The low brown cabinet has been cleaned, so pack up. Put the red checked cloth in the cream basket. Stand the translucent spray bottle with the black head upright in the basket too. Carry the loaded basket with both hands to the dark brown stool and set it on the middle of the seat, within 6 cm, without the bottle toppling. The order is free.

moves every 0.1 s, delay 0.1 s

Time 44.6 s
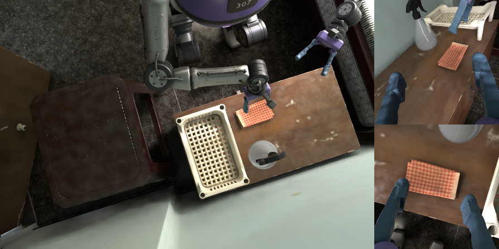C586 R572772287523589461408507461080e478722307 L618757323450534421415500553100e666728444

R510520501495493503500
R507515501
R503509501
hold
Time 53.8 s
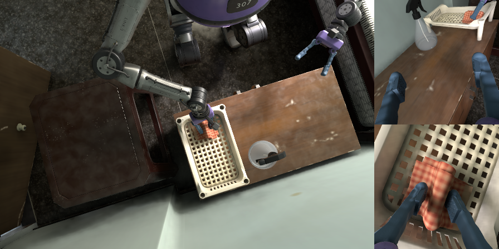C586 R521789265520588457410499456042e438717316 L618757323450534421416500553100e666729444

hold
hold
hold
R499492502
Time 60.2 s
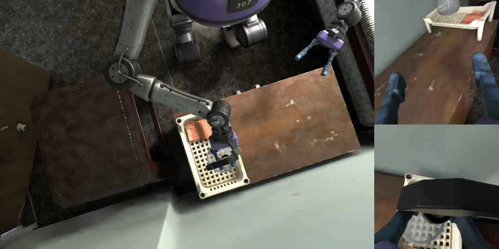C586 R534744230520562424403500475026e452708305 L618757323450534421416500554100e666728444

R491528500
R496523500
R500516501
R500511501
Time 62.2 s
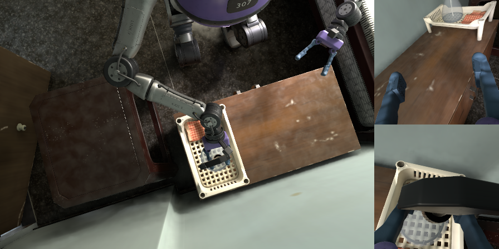C586 R531756230519562424403499475044e449712308 L618757323450534421416500553100e666728444

hold
hold
hold
Le510488495
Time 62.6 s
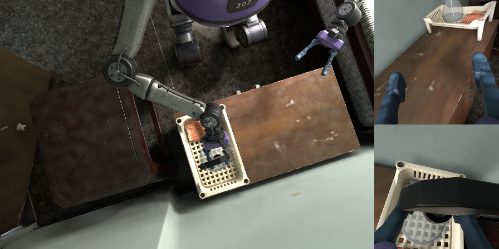C586 R531756230519562424403499475044e449712308 L618757323450534421416500553100e666728444

Le519476490
Le519474489
Le516477489
Le513480490
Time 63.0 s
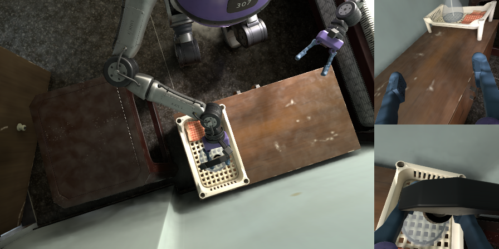C586 R531756230519562424403499475044e449712308 L618757323450534421415500553100e672721440

Le510483491
R500499501 L499500500499500500460e507488492
R498498507 L494500497498500502500e499505497
R495495515501500499500 L486500493496500505500
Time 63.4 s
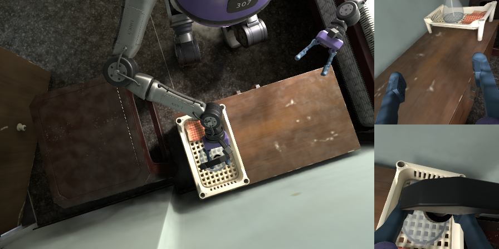C586 R531756231519562424403499475044e449712308 L618757323450533420415500553099e677713436

R492487525 L475501488494499508500
R491482533501502499500 L467502483492497511500
R489487535503507496500 L460504480491496511500
R489496534506511493500 L455507480493495510500
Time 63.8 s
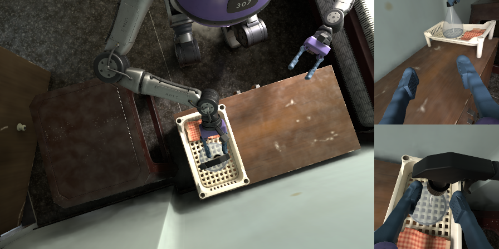C586 R528750243519562424403501477044e442711310 L606758316449518416414494551060e668730435

R490503529507513491500 L452510480496494508500e482525467
R492506524507514491500 L452514483498495505500e491513459
R492508522508514491500 L453519488501496501500e493509457
R492508522508513491500 L453521492504497498500e490509459
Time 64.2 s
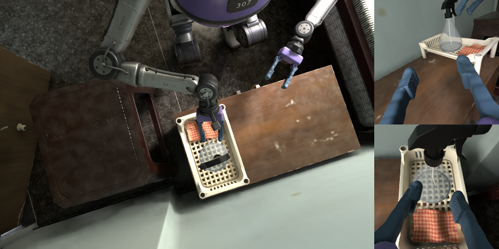C586 R523751255513568428401516497044e438713313 L584763308454508412412488545060e657744423

R492508521507513491500 L454524497506499495500e487508462
R493508521507514491500 L453525501506501493500e484507464
R493508522507513491500 L454527505507503490500
R493507522507513491500 L456528507507504489500
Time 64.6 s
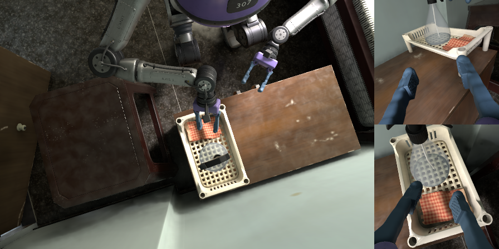C586 R520755265509574433406529520044e437716316 L563773307456518412410492544060e650748406

R493507522507513492500 L463529501506504490500
R492508522507513492500 L472530493504503493500
R492508521507514491500 L481527487
R493508520507514491500 L488522485501501499500
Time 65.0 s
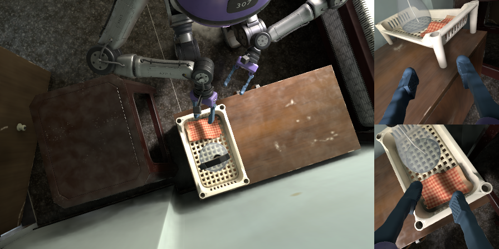C586 R517758275507580440417538541044e434719319 L548786306455530416412500547060e641751395

R494509519507513491500 L493516487
R495510518507513491500 L496510491
R495510515507513492500 L498505496
R496512512507513492500
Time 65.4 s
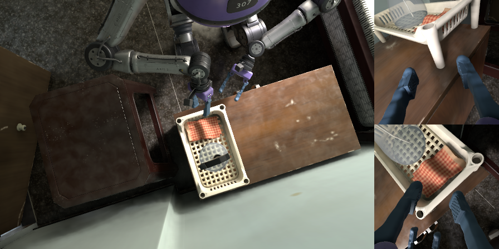C586 R514761282507584446432543559044e432722323 L545792301454531416412500548060e633754392

R497514510507513491500
R498515506507513491500
R500516501507513491500
R501517497506512492500
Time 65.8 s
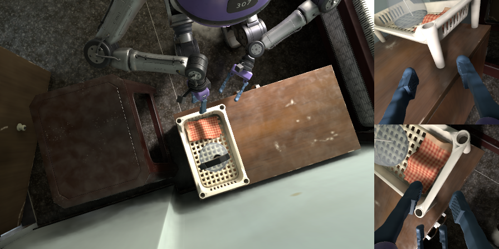C586 R513768286508589455454543577044e430725327 L545792301454531416412500548060e633754392

R502515495505509493500
R502513496504507495500
R501509497503506496500
R501505498502504497500
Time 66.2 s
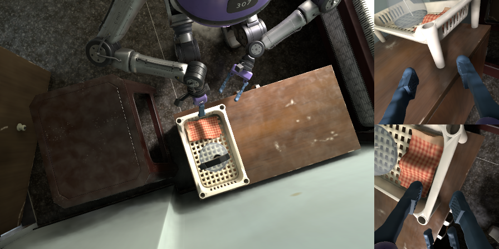C586 R514775285511591461469541586044e430728329 L545792301454531416412500548060e633754392

R501503499
hold
hold
hold
R500506497 L496503493
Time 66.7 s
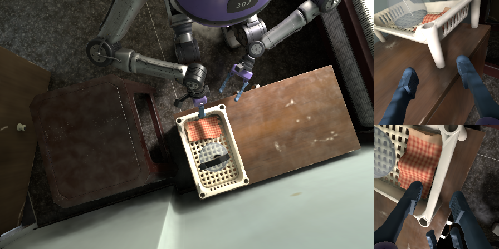C586 R514776284512591461472540587044e431728329 L545792301454531416412500548060e633754392

R501514494 L491505485
R502522491 L486508477
R502526489 L484510473e474500481
R502524490 L485509475e475499482
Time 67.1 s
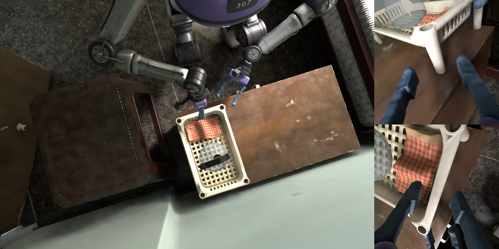C586 R514781282512592461472540587044e432730329 L542795295454531416412500548060e627755388

R502520492 L488508480
R502514495 L492506486
R501509497 L495504491
R500505498 L498502495
